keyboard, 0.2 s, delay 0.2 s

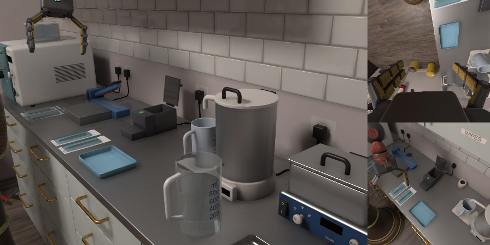R -379 155 1079, 4 90 -43, 88 17 43, 132. Camera 519, -1 34 94, 100 4 0

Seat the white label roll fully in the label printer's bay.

> a1 f14
